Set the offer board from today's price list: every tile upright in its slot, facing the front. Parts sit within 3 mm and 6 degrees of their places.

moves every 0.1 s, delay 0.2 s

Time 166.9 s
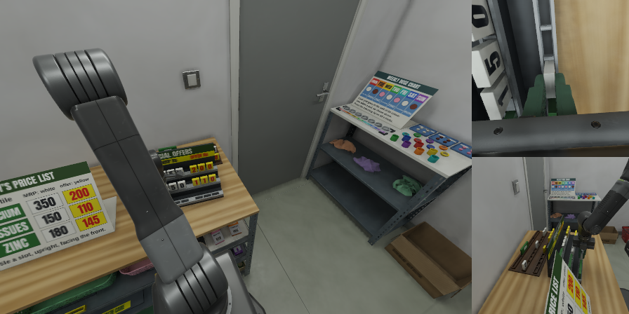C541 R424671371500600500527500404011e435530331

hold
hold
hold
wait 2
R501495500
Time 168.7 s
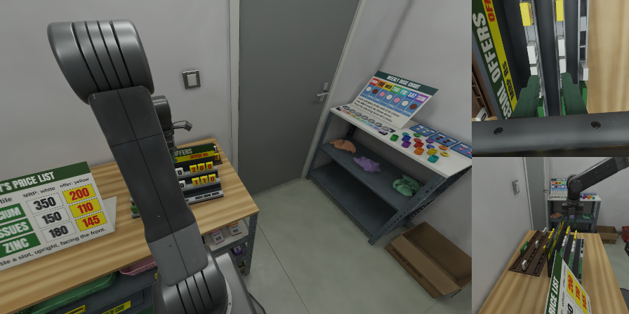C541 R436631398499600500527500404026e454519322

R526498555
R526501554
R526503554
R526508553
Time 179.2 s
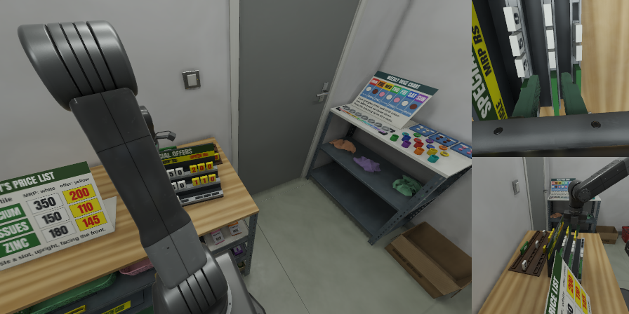C541 R419635388501600501527500404026e447520320

R458497542500500501500
R458502542
R458508541
R460517539
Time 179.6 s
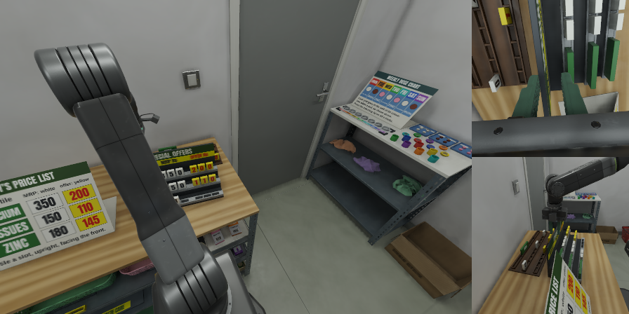C541 R401629407501600500527500404026e437529332

R463526536
R466535533
R472542528
R478547522
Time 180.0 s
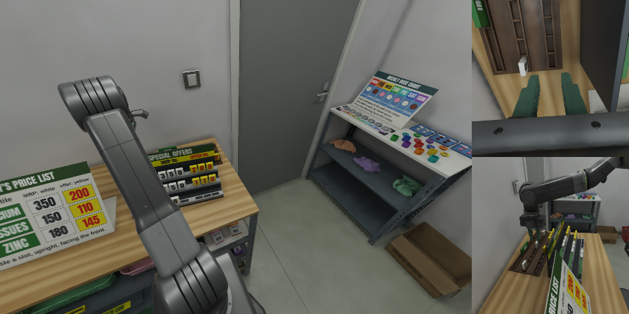C541 R384636424501600500527499404026e424547346

R485546515
R492540508
R498530503501499501500
R500519500
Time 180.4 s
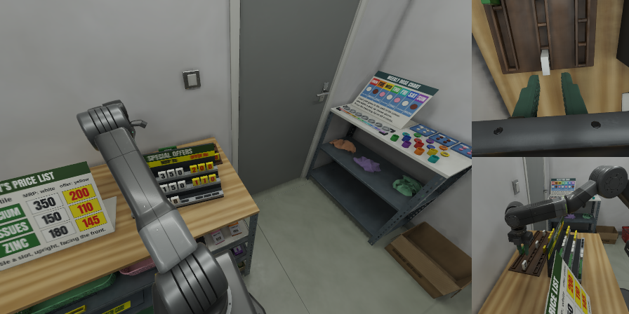C541 R374656435501600500527499404026e415569357

R501510500
hold
hold
hold
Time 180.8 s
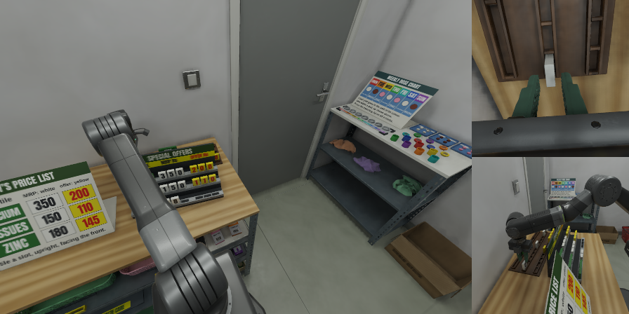C541 R373666436500600500528500404026e413574359

R501499499
hold
R501503499
R501510499
R501514499
R501512499
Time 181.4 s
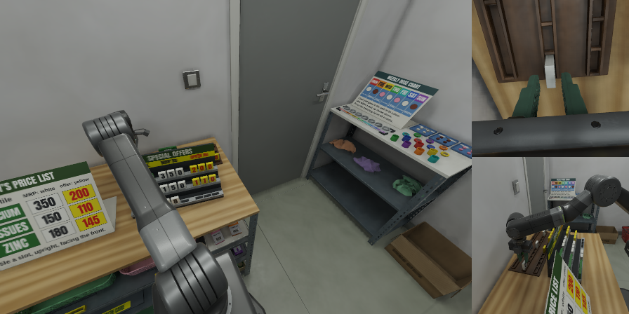C541 R373667436500600500528500404026e413574359

R501507499500500500474
R501503499
hold
hold
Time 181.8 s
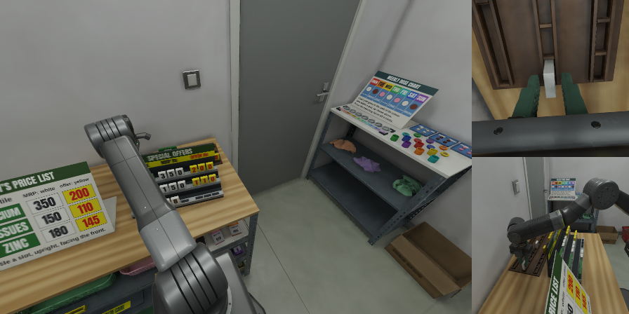C541 R373672436500600500528500404026e412577360

hold
hold
R501494500
R501487500
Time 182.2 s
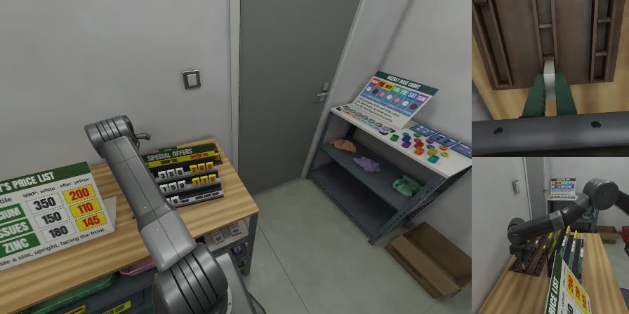C541 R373672436500600500528500404011e412577360

R501473499
R502456498
R505444496
R510440492
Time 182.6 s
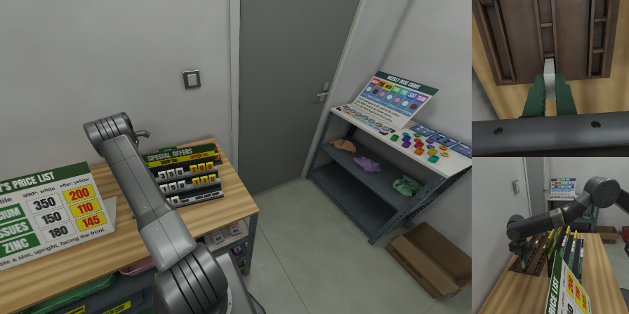C541 R373667436500600500528500404011e413574359

R518442486
R526446479
R533452473
R539460468
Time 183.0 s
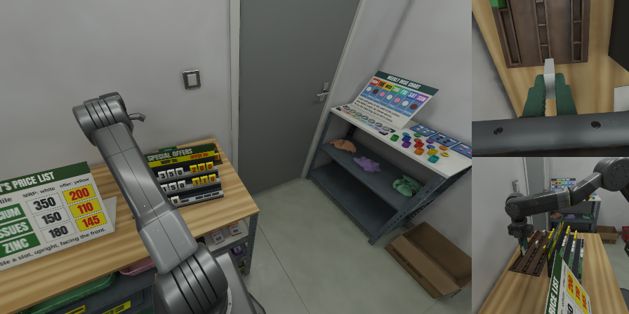C541 R377642432500600501528501404011e419558352

R543469465
R546478462499501500500
R549487461
R550494460
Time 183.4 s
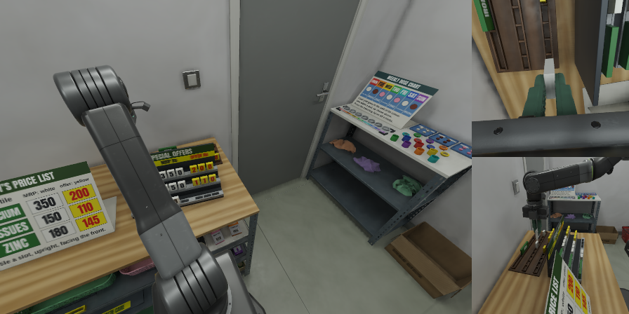C541 R392624419500600501528501404011e432536339

R549502459
R549509460
R547518462
R544526463
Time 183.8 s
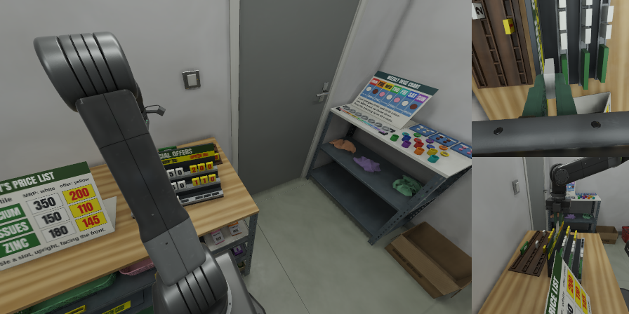C541 R413621401499600500527501404011e446522324

R540534466
R535542471
R529549477
R521554483
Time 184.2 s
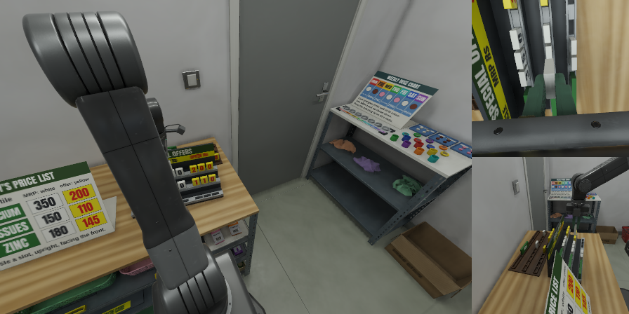C541 R432632385499600500527500404011e454516316

R513551489
R506543494
R502532497
R501521499
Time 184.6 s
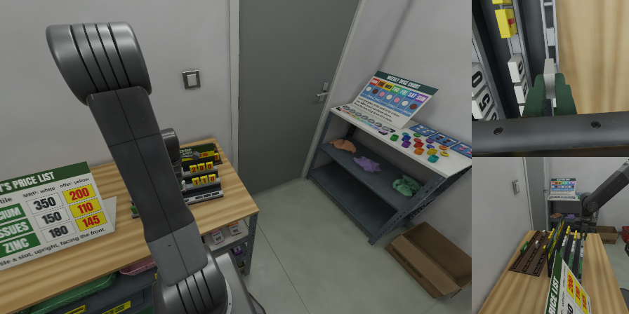C541 R442655377500600500527500404011e451521325

R501511499
hold
hold
R500499499
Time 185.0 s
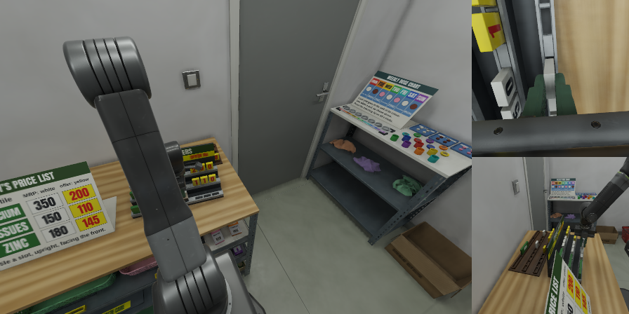C541 R442666377500600500527500404011e447526332

hold
hold
hold
R499499499
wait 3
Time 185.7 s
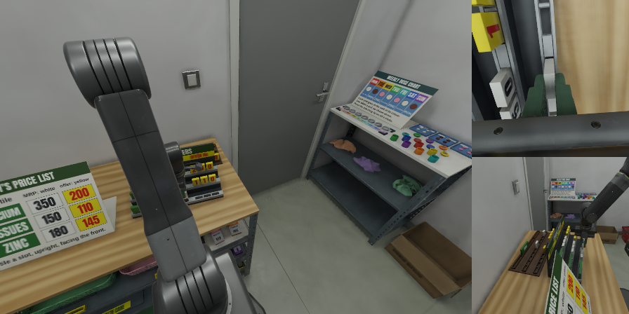C541 R442666376500600500527500404011e447526332

R501501500
R501503500
R500504499
R500504499
R501506499
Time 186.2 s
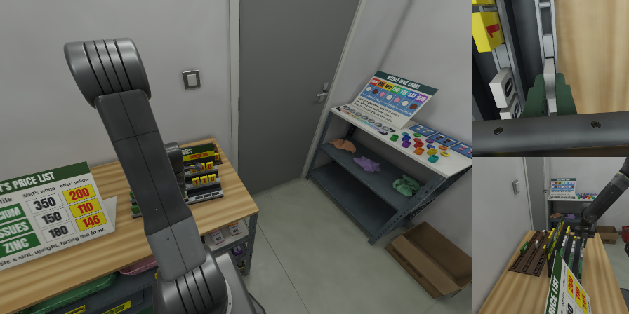C541 R442667377500600500527500404011e447526333

R501507499
R500507499
R500507499
hold
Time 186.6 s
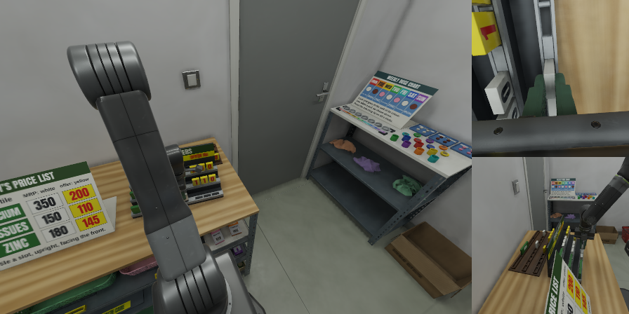C541 R442669377500600500527500404011e446528335

hold
hold
R501500499500500500515
hold
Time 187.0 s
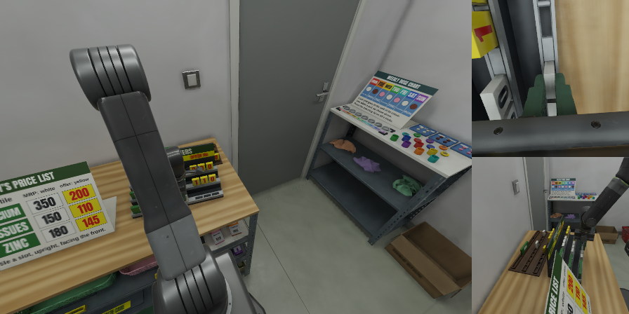C541 R442671377500600500527500404011e445529337

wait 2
R500499499
hold
R500495499
R500488499
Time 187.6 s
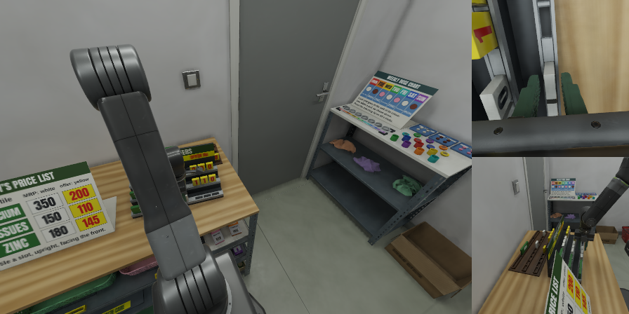C541 R442671377500600500527500404026e445529337

R500474501
R499459503
R495449509
R491446518
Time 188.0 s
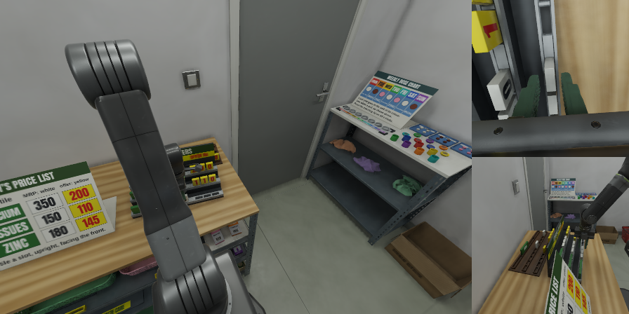C541 R442665377500600500527500404026e447526332

R486449527
R482453534
R479460540
R477468546
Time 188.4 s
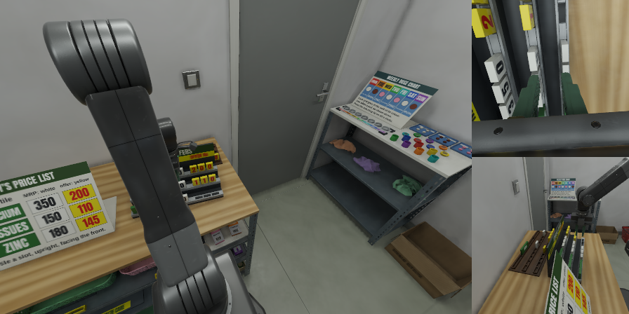C541 R437640387500600500527500404026e453518321

R474477550
R473485553
R474496550
R477508544
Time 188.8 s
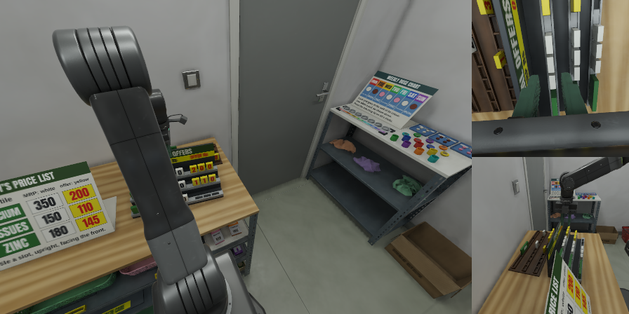C541 R428628405500600500527500404026e450522328

R482524535
R487543526501499500500
R492555517
R495558510
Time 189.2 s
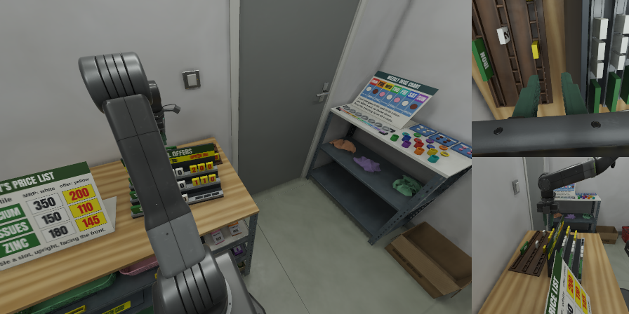C541 R418631424500600499527499404026e442535343

R497552505
R499543502
R500532500
R500520500
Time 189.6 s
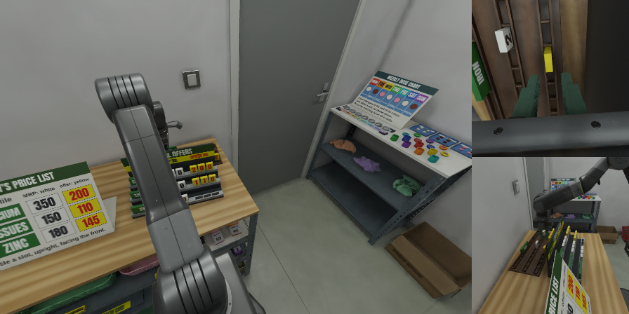C541 R415658430500600500528500404026e436549356

R500510499
R501503499
R501500499
hold
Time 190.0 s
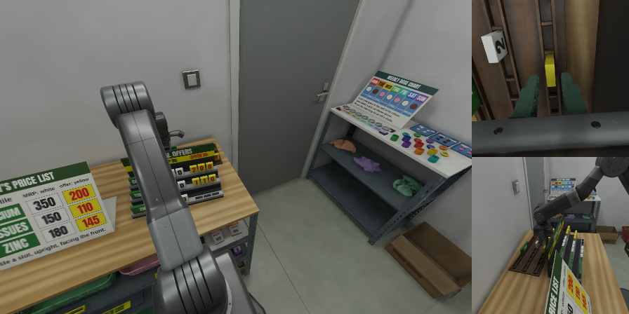C541 R415666430500600500528500404026e435552358

hold
R500506499
R500513499
R500515499
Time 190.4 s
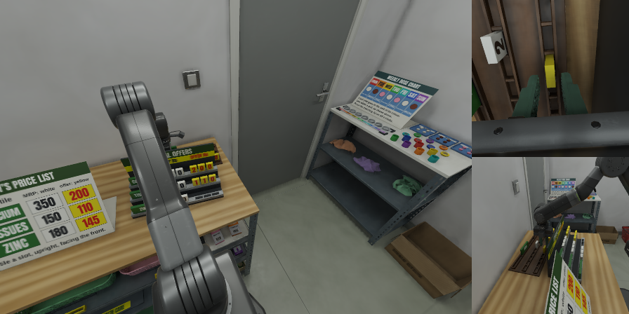C541 R415666431500600500528500404026e435552358

R501511499500500500474
R501505499
hold
hold
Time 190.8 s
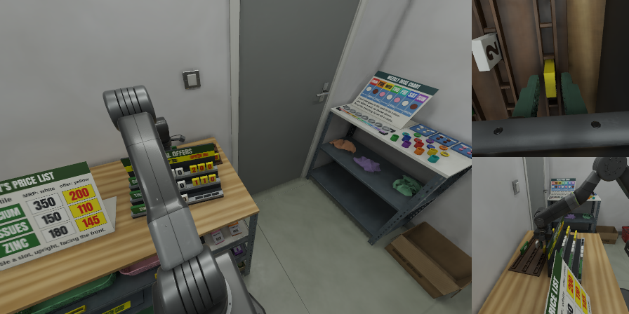C541 R415672430500600500528500404026e434555360

hold
hold
R500498499
R500491499
R501481499
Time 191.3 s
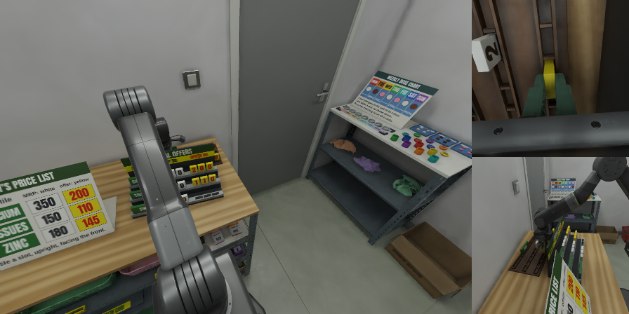C541 R415672430500600500528500404011e433555360

R501465499
R501451499
R503442496
R506439493
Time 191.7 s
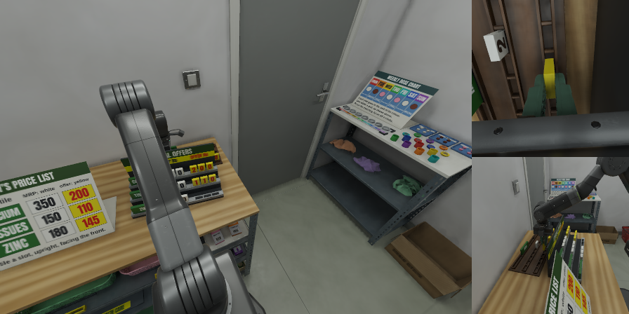C541 R415661430500600500528500404011e435551357

R510439489
R514442484
R520447476
R526454469
